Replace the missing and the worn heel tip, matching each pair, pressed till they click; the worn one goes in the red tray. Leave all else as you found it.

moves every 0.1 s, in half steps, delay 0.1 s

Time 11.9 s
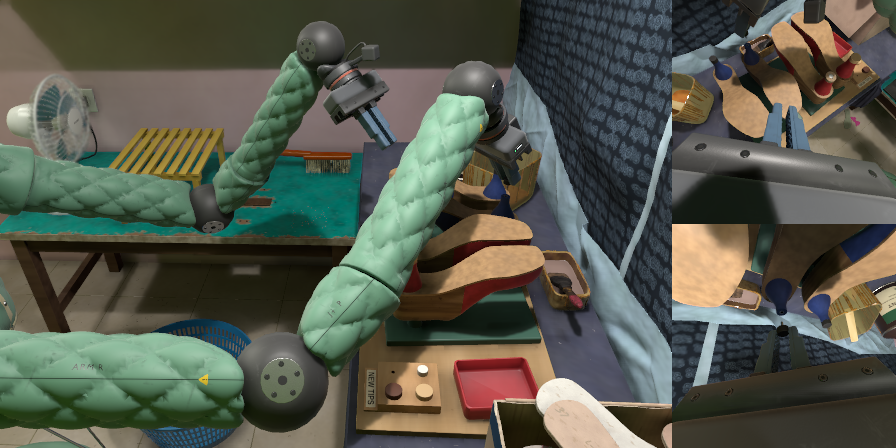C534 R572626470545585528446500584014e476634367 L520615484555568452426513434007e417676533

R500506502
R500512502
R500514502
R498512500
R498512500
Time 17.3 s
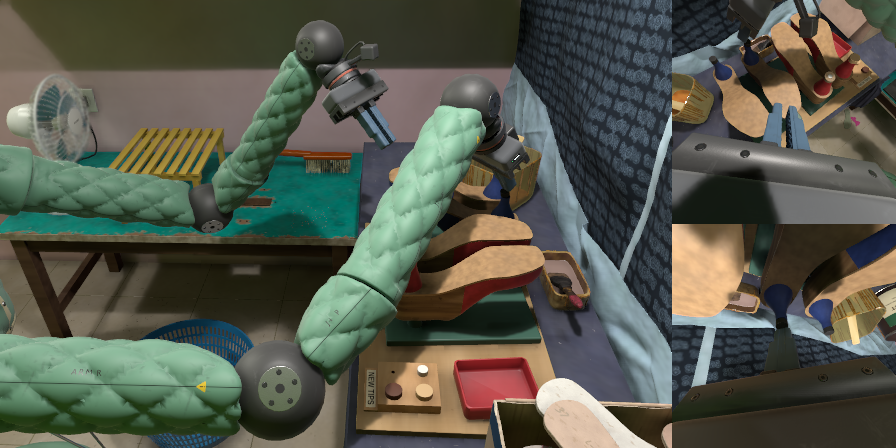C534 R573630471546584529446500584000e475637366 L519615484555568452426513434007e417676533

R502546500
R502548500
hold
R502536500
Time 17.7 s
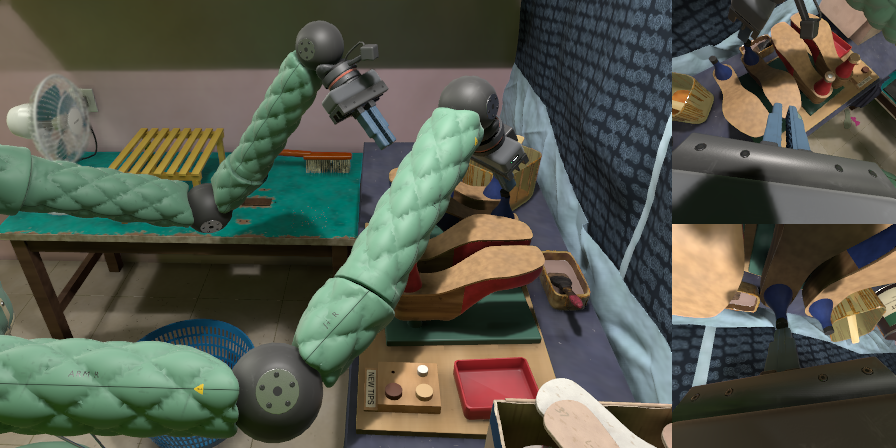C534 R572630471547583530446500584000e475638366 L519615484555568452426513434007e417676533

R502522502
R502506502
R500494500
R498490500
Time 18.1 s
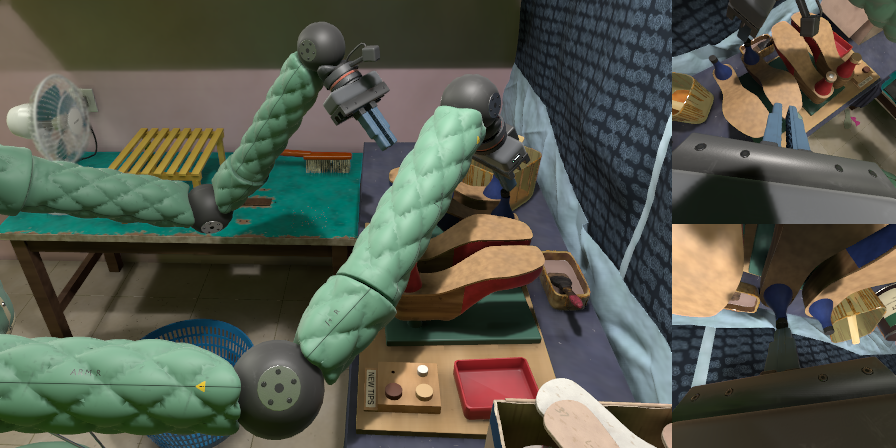C534 R573630471546584529447500584000e475637367 L520616484555568452426513434007e417677533

hold
hold
hold
hold
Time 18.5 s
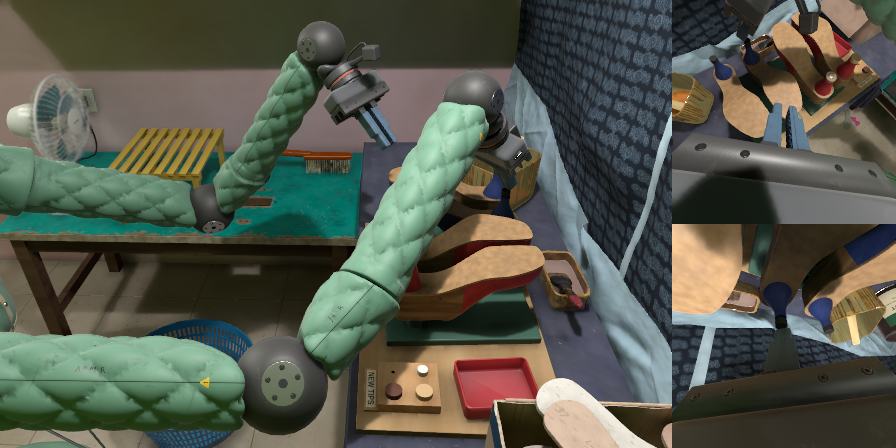C534 R573630471545585528446500584000e475636367 L520615484555568452426513434007e417676533

hold
R498504498
R498512498e499504506
R498518498
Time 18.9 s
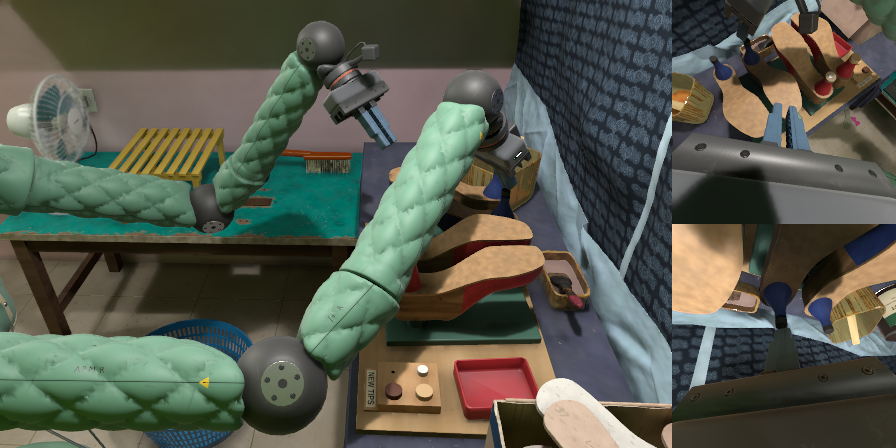C534 R573630471545585528446500584000e475636367 L520615484555568452426513434007e417676533

R498526498
R500534500
R502540500
R502544500
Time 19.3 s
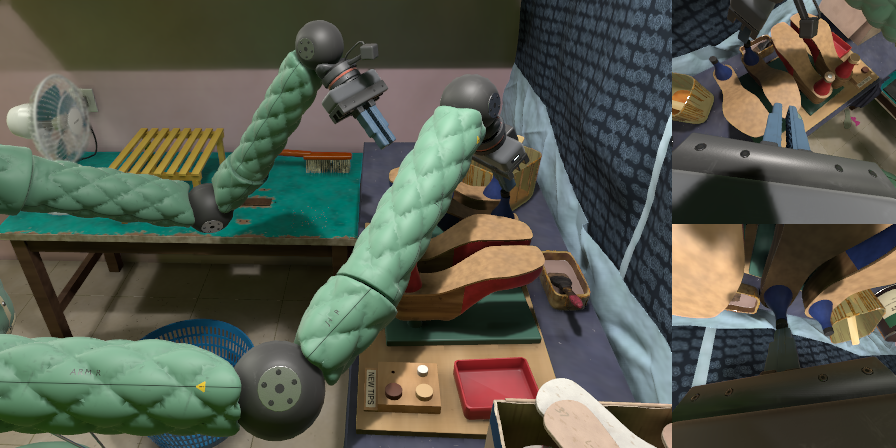C534 R572630471546584529446500584000e475637366 L519615484555568452426513434007e417676533

R502550500
R504552501
R504556501
hold
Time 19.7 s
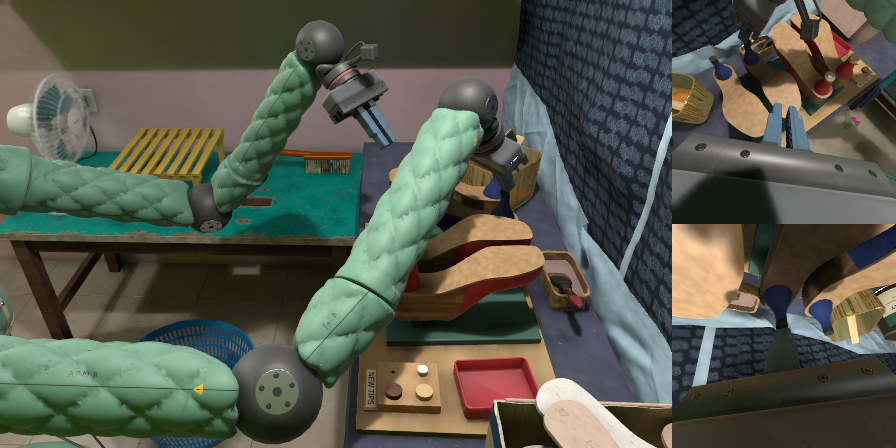C534 R572630471547583530446500584000e475638365 L519615484555568452426513434007e417676533

hold
R504554503
R506554503
R508554503
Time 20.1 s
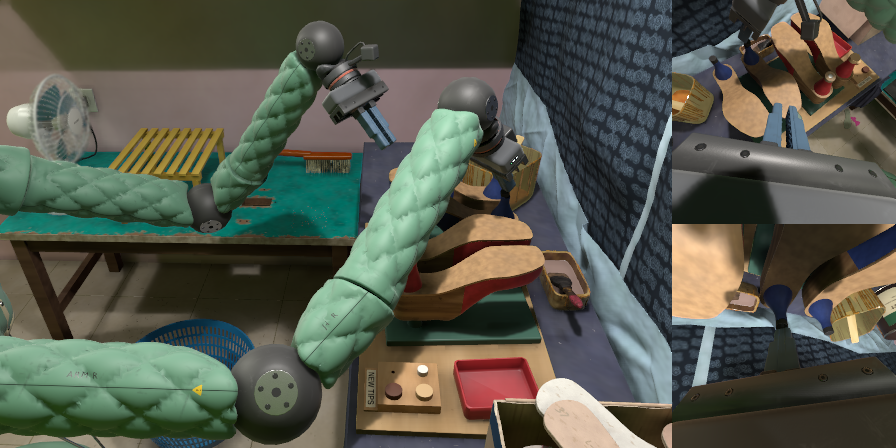C534 R572631471548583530446500584000e475638365 L520615484555568452426513434007e417677533

R508554503
hold
R504546503
hold
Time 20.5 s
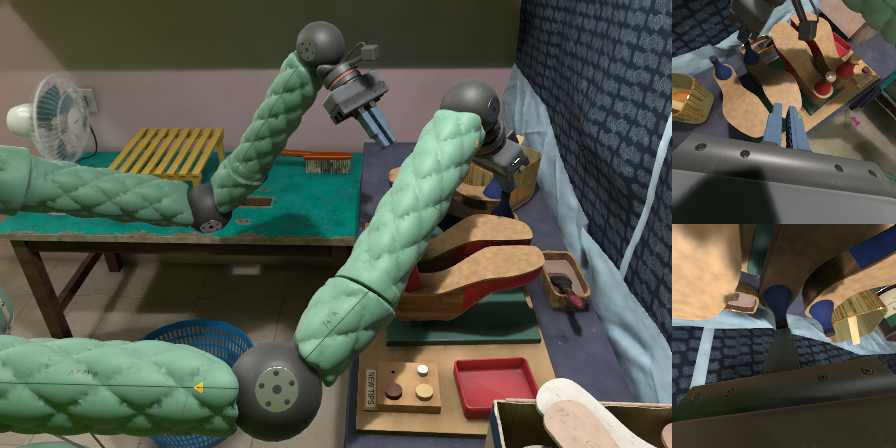C534 R573632471547583530446500584000e475638366 L520615484555568452426513434007e417677533

hold
R504546501
hold
R504544501
R502534500
R500522500
R498504498
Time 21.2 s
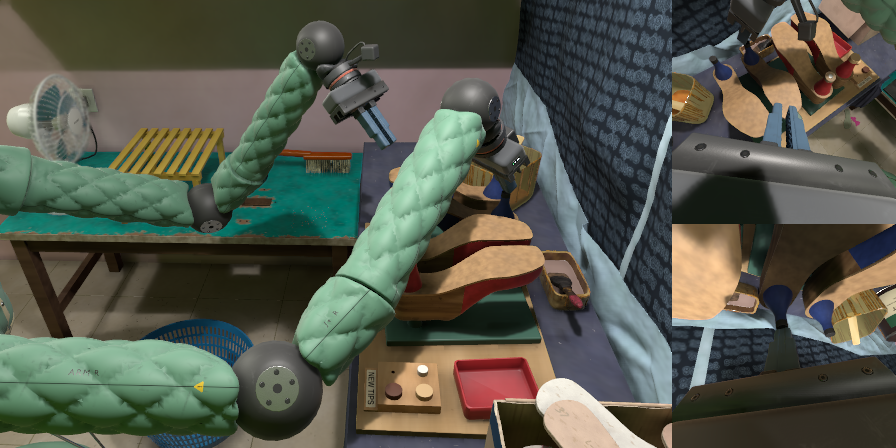C534 R573632471546584530446500584000e475638366 L520615484555568452426513434007e417676533

R494488497
R482472489
R464462482500498500510
R440464468500496500506
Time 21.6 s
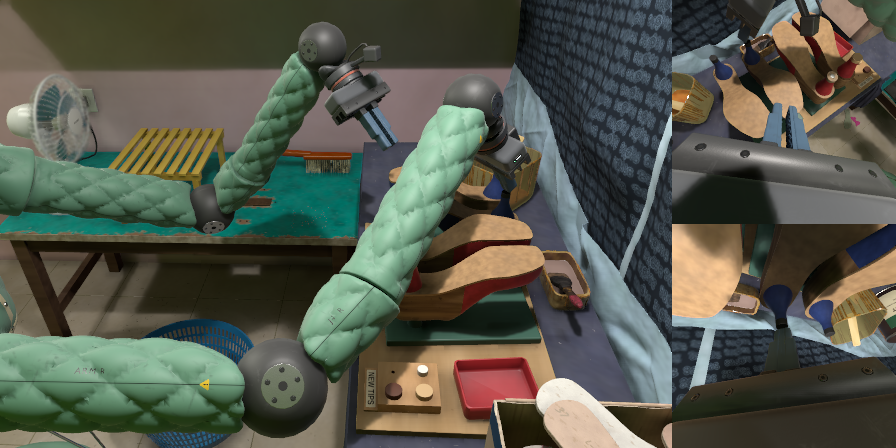C534 R573631471545585529446500584000e475636366 L520616484555569452426513434007e417676533

R421478461498496502514e497522453
R416486456498494502500e496524447
R412488456499494504516e494526446 L503500496
R412492456499492504500 L520502479502500502500
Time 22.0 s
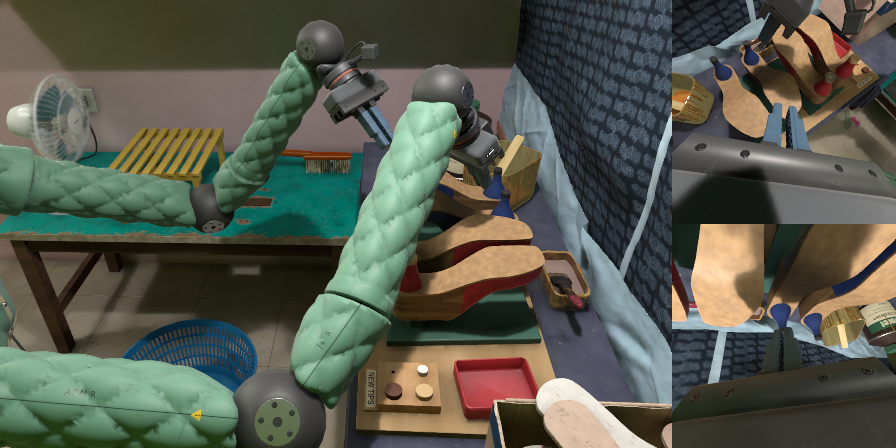C534 R557625463544585529444501583004e475640355 L520615484555568452426513434007e417676533

R412494456497492504511 L539504460501500506503
R414496456497492504500 L558506442503502509503
R418498458 L565508435503502509496
R427502464500496502500 L567512434502502511500
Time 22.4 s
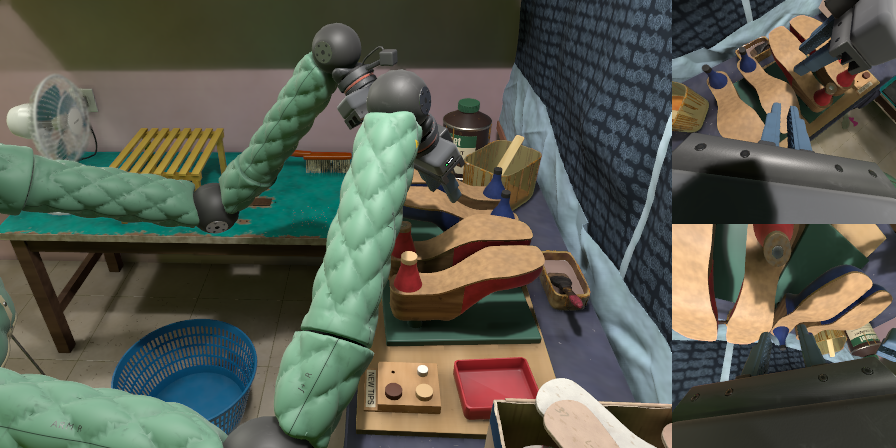C534 R539623454541586530440501580036e473645343 L528616476552571453425511434010e422672527

R436506469 L567514434502504512489e543454448
R451510478500498502500 L567514434504504513500
R466514484 L567516436504502513500
R481510493 L565518437502502511500
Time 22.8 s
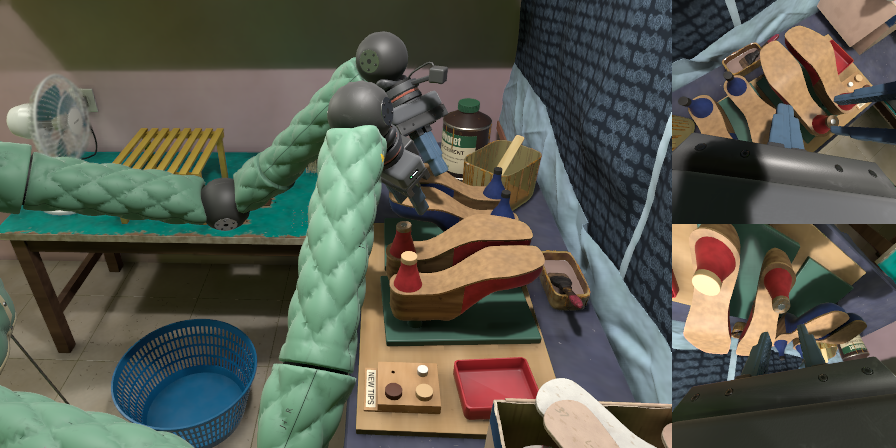C534 R527624448540586531438500579036e470650335 L541619464545576453423506436000e431663516

L562520441503502509500
L553520450501502506500
L543518456501500504500
R498496502 L531522469
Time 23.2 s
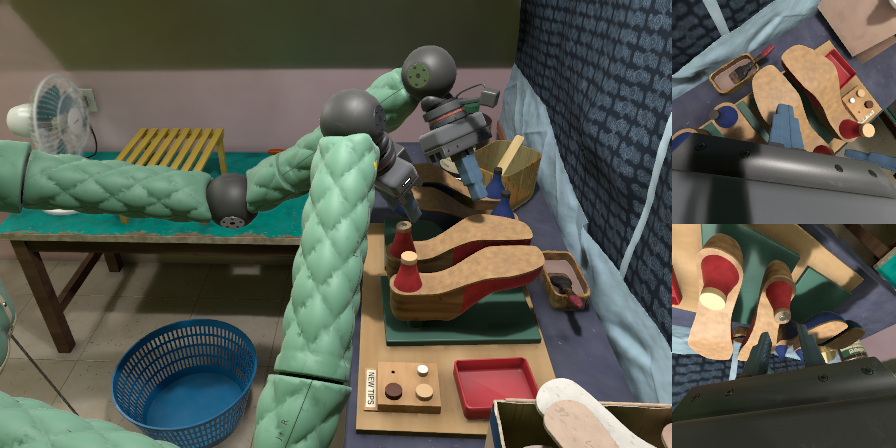C534 R524626446539587531438500578036e470652333 L556624449537581454421500438000e438653504

L522520479
L509514491
hold
hold
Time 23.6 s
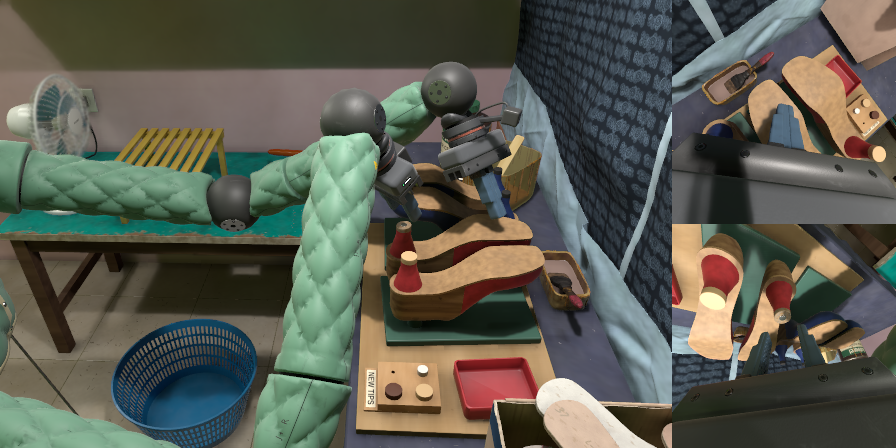C534 R524626446539587531438500578036e470651333 L562629444536581454422500438000e439652499

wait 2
L498496502
R497498504 L497496504
hold
L495496503
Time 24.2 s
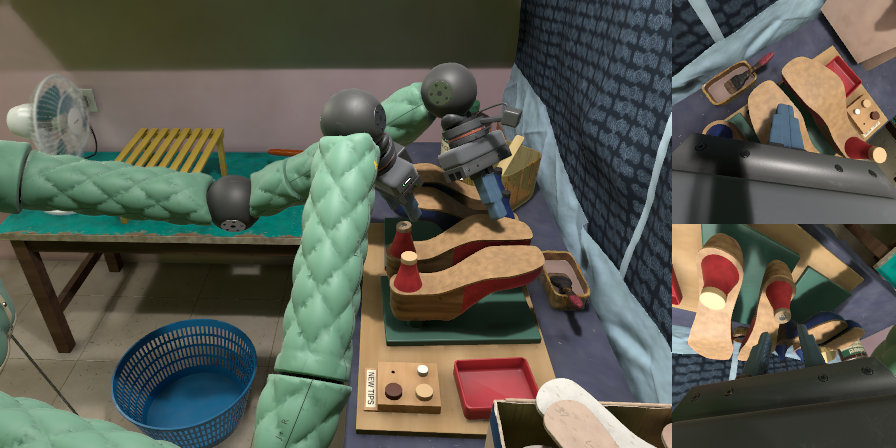C534 R524626446539587531438500578036e470651333 L562629444537581454422500438000e439652499

L496496501
hold
R498498502 L498498500
R498510502 L500506502
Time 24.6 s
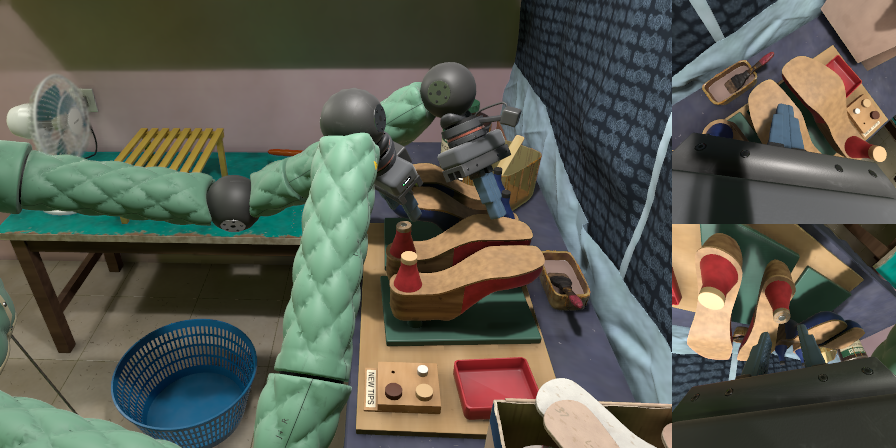C534 R524626447539587531438500578036e470652333 L561629444537581454422500438000e439652499

R498524502 L500518502
R497530504 L500524502
R499524504 L498522502e498508502
R498512502 L498518502
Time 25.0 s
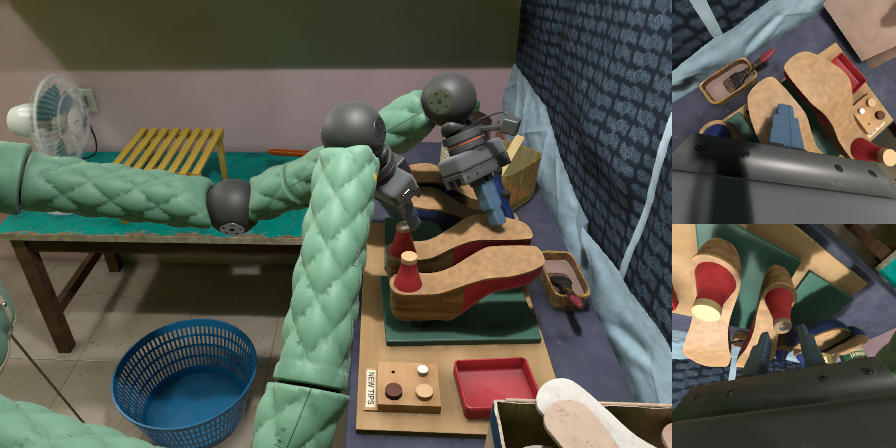C534 R524631447539587531438500578036e469654333 L562632444537581454422500438000e439654499

L497514504
R498498502 L498512502
R500500502500500500463
L498514502
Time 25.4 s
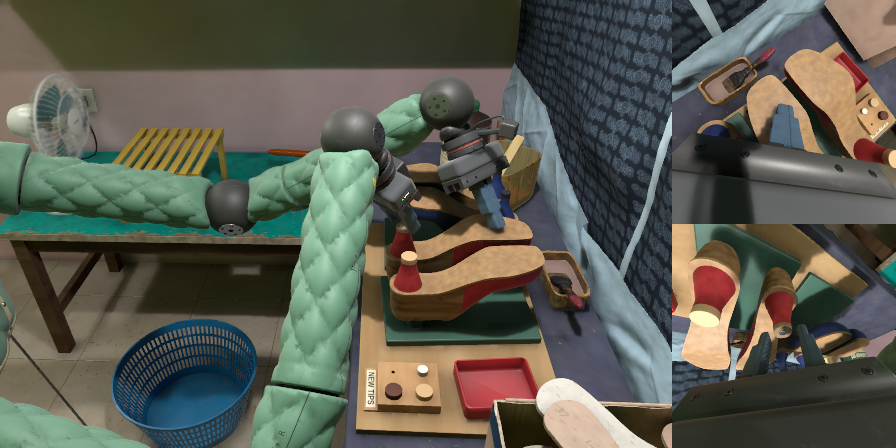C534 R524633447539587531438500578036e468655332 L562634444538580454422501438000e438655500

hold
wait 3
R498496502
R498490502
R498486500
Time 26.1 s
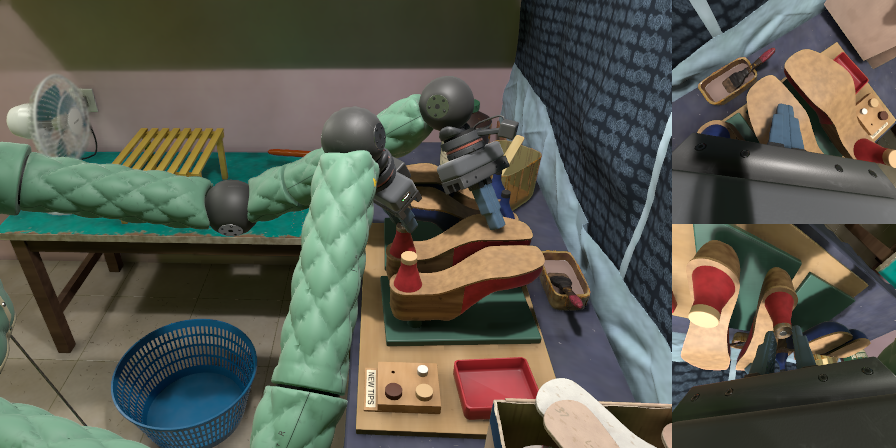C534 R524633447539587531438500578023e468656332 L562634444538580454422501438000e438655500

R496480499
R496474499
R496468499
R494466499
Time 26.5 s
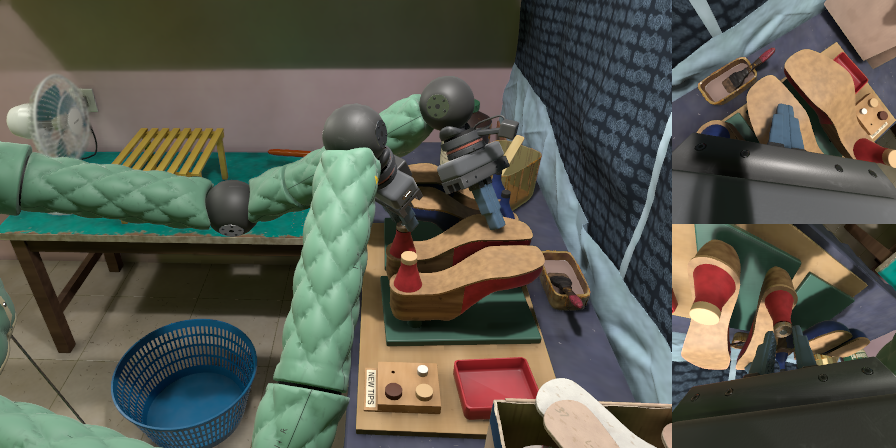C534 R524631447539587531438500578019e469655333 L562634444538580454422501438000e438655500

R496482501
R500490502
hold
hold
